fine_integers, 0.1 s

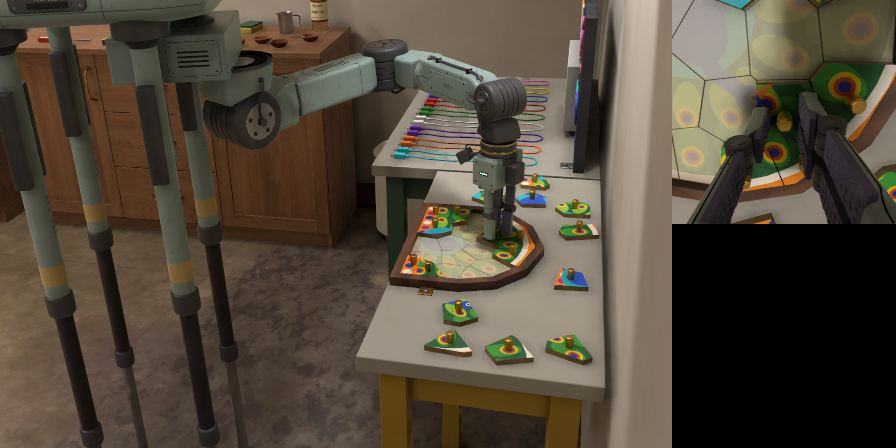R 688 -82 38, 0 0 -100, 69 72 0, 24. Base. Camera 447 -1404 707, -4 90 -44, 100 2 -5
68833,-8156,3844,11675,29123,21,2380,0,0,0

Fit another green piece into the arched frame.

68832,-8156,4444,11669,29111,37,2383,-6,-1,0
